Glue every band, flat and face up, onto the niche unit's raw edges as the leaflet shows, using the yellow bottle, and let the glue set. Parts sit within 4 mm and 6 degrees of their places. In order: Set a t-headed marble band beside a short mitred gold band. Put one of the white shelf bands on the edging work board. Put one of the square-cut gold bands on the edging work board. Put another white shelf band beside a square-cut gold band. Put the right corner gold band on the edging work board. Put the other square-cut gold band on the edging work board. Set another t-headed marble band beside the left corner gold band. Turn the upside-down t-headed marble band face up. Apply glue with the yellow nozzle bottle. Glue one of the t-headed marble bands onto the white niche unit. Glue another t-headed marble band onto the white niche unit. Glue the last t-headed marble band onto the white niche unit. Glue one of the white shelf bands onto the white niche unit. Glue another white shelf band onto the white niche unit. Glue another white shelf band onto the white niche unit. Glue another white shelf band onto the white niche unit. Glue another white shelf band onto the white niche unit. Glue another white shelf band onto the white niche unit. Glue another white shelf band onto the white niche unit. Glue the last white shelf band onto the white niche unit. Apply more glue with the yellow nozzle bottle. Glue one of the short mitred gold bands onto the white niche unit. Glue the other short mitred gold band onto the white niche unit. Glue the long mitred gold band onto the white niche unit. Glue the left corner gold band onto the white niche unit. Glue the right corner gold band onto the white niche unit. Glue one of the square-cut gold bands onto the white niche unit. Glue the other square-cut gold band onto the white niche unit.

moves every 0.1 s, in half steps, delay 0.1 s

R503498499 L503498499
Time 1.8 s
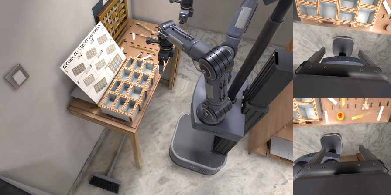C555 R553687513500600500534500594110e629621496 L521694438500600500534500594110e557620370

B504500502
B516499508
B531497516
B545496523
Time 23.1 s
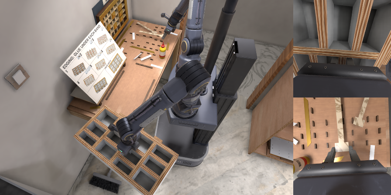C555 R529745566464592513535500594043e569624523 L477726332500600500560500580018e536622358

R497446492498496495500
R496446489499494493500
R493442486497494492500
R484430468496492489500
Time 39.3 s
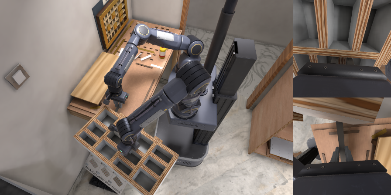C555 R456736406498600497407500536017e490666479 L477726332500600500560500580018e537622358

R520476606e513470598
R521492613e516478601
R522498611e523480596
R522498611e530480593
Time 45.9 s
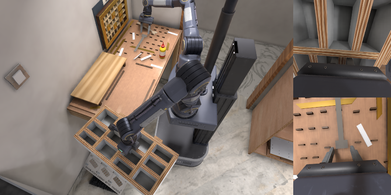C555 R492755586487594468407500537052e566679568 L477726332500600500560500580018e537622358

R500512496
R501506498
hold
hold
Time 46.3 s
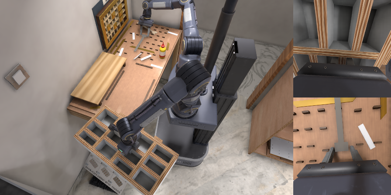C555 R491758585487594468407500537052e565680568 L478726332500600500560500580018e537622358

R503498499500500500460
R503498499500500500460
R502498501500500500460
R502498501500500500460
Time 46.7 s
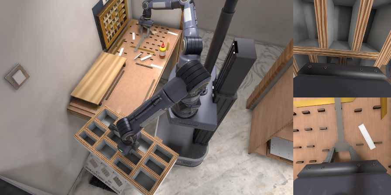C555 R492758585487594468407500537043e565680568 L478726332500600500560500580018e537622358

R502498501500500500490
R503498499500500500490
R502500501500500500490
R502500501
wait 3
R503478497
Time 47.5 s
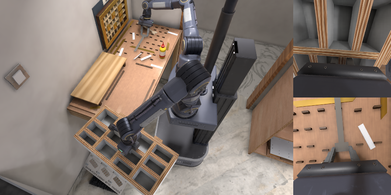C555 R491758585488594468407500537043e565680568 L478726332500600500560500580018e537622358

R502454495e509480495
R499426482502502501500
R499416469502504501500
R499414445503506499500
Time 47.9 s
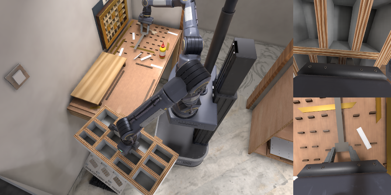C555 R491747582487594469407499538043e568672566 L478726332500600500560500580018e536622358

R498426422501508498500
R499450405501508498500
R500470397503508499500e516446470
R501484391503508499500e511452470
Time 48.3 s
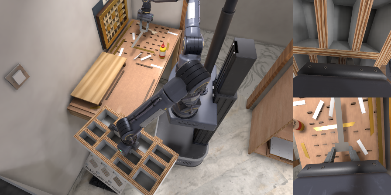C555 R490734565487595472410500543043e572658559 L478726332500600500560500580018e536622358

R502490389503508499500e505454469
R503492387503506499500e499454469
R504494390503506499500e492458468
R503494387501508498500
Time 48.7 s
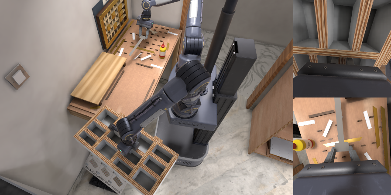C555 R490732542486596476412499548043e572648552 L477726332500600500560500580018e537622358

R502494389501508498500
R503496387502512496500
R502498389500518496500
R500500388496524494500
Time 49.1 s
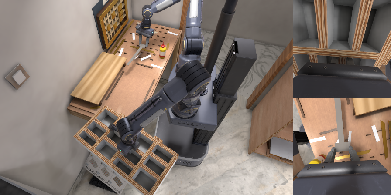C555 R490732518487597479416501555043e566639544 L477726332500600500560500580018e537622358

R499502390494528493500e451486482
R498502387494530493500e444490483
R499502390496530494500e437492480
R499502390496530494500e430494475
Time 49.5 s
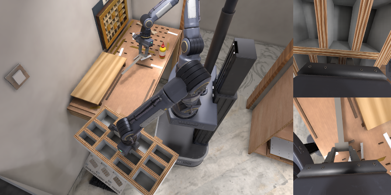C555 R489732497487597479427505568043e558637541 L477726332500600500560500580018e537622358

R497500389495532491500e424498470
R498500387495532491500e418502463
R497502389496530494500e417502456
R498502387496530494500e415502446
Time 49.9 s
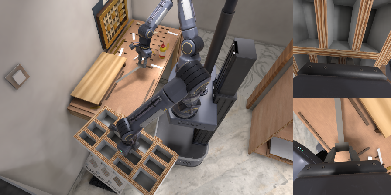C555 R488733473488597479445511583043e542636535 L478726332500600500560500580018e537622358

R497502389494530493500
R497506389494530493500
R494512387494530493500
R488520391496530494500
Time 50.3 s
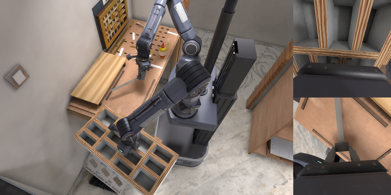C555 R487734449489597480465515592043e525636521 L477726332500600500560500580018e537622358

R482526395496530494500e427524410
R475532399496530494500
R465534407496528494500
R444528431496516498500
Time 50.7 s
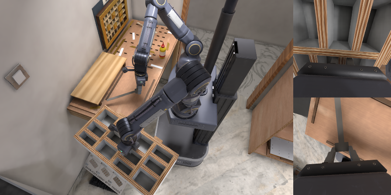C555 R483740426490597480486518597043e509641502 L477726332500600500560500580018e537622358

R425522457497506501500
R426514480
R442508493498500504500
R467502500
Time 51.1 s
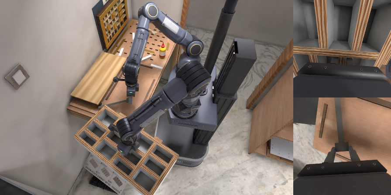C555 R467746415489597480494520598043e499651491 L477726332500600500560500580018e537622358

hold
hold
hold
R502498501
hold
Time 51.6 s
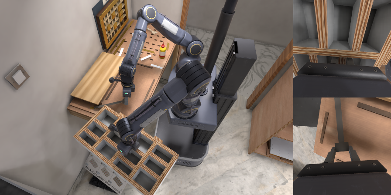C555 R465746415488597479494520598043e499651491 L478726332500600500560500580018e537622358

R504502502
R504508502e493510501
R504512502
R502512501
R509508500
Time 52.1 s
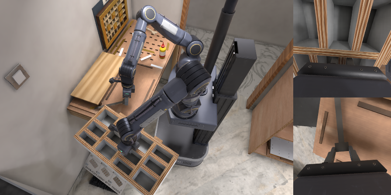C555 R465748415488597479494520598043e498653491 L477726332500600500560500580018e537622358

R522500495501500498500
R535496490500500496500
R543496487
R546500490
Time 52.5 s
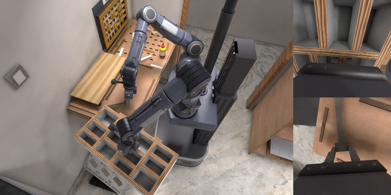C555 R469748413488597479494520598043e499650489 L477726332500600500560500580018e537622358

R549500494
R549500503501498498500
R549500513501496498500
R543500531499490497500e505494528
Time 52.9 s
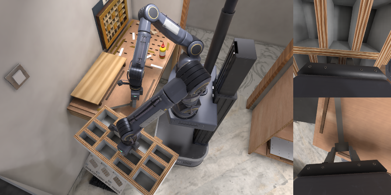C555 R479748412488597479493520598043e502646487 L477726332500600500560500580018e537622358

R538502552499480497500e503500552
R529502568501474498500e505502566
R524502572502472496500
R522500567502476496500
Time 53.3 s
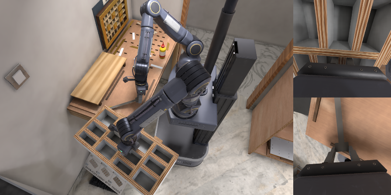C555 R485749421491597478481520596043e504645496 L477726332500600500560500580018e537622358

R524502564501480498500
R523502561501486498500
R520500557501488498500
R519500559501490498500
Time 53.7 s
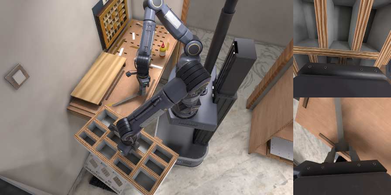C555 R489749434494597477467520592043e508644509 L477726332500600500560500580018e537622358

R520502557501490498500
R520502553e521504545
R522502549
R521502545
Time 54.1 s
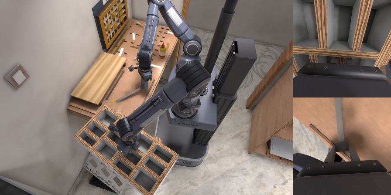C555 R493749446496597476461521590043e514644519 L478726332500600500560500580018e537622358

R524500544
R525500542
R523502541
R524502544
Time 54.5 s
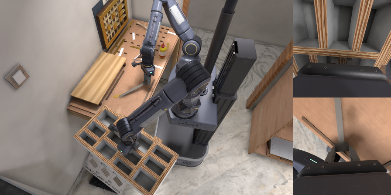C555 R497749455496597476461521590043e520642525 L477726332500600500560500580018e537622358

R526502545
R522500549501494498500
R515500559501488498500
R515502564501488498500
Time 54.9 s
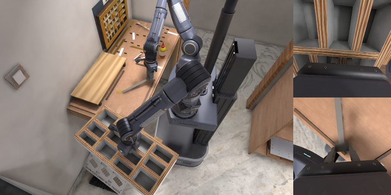C555 R501750464496597476460520589043e528640530 L477726332500600500560500580018e537622358

R518502557
R520502544503498497500e531500523
R521500536
R516498527
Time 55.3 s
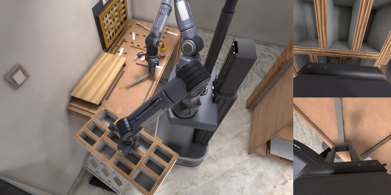C555 R504750475498597476455520587043e538640537 L478726332500600500560500580018e537622358

R509494515501500498500
R504488506
R502484501
R502486501
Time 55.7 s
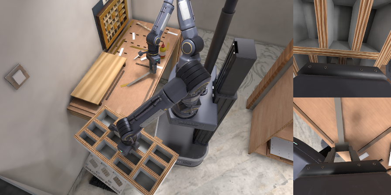C555 R506748479499597477455520587043e543638538 L477726332500600500560500580018e537622358

hold
hold
hold
hold
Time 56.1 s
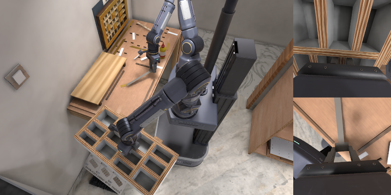C555 R506747479499597477455520587043e544638538 L477726332500600500560500580018e537622358

R493498497515498507500
R482494492528498511500
R474492488535498514500
R474492490535498514500
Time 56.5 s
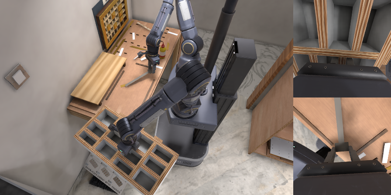C555 R504747477495599490453507588043e540636533 L478726332500600500560500580018e537622358

R474492490535498516500
R472492485531500514500
R459494470520506509500
R443496457507512503500
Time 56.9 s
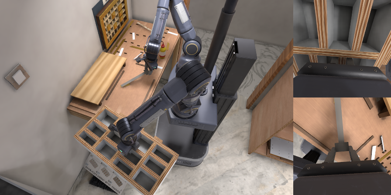C555 R496745473485598514455480587043e525635519 L478726332500600500560500580018e537622358

R428496454502510501500e435532473
R422498463
R420502468
R419504470498500504500
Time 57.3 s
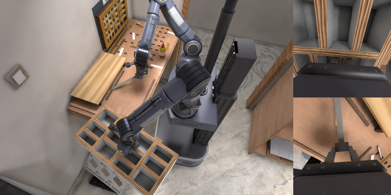C555 R479745464486598516459479589043e512642513 L477726332500600500560500580018e537622358

R419506476497498507500
R419508481497494507500
R429508492497490507500
R445506499498490505500e480526504
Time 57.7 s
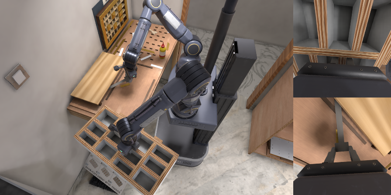C555 R462747460482597514456479587043e505648510 L477726332500600500560500580018e537622358

R471502502498492504500
R492500503
hold
hold
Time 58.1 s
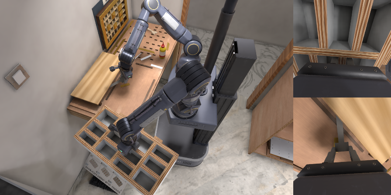C555 R458748460480597513453479586043e504650510 L477726332500600500560500580018e537622358

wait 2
R504504502
R502512501
R502514501
R503512499
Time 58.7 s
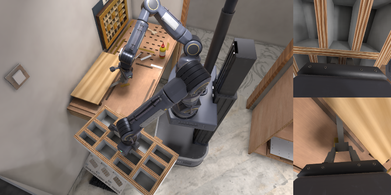C555 R458749460480597513453479586043e503650510 L477726332500600500560500580018e537622358

R500506489
R496504474501504498500
R505502456501514498500
R517500442501524498500
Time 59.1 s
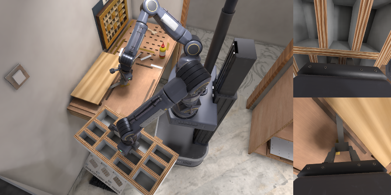C555 R457751456479597513456479587043e501652505 L477726332500600500560500580018e537622358

R525498435501530498500
R523498434499532497500
R521500435499530497500e483516442
R519498434499530497500e483520442
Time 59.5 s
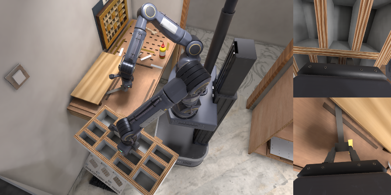C555 R461751442483597517476479595043e497653492 L478726332500600500560500580018e537622358

R522498442500524496500
R526496452500520496500
R534496469500512496500
R541492481500504496500
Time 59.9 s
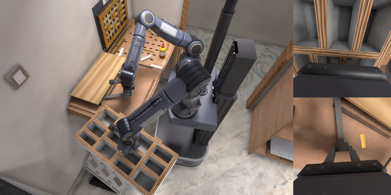C555 R464750431487597519491479597043e496655484 L477726332500600500560500580018e537622358

R544492491501500494500
R544494491
R545496492
R546498490500498496500
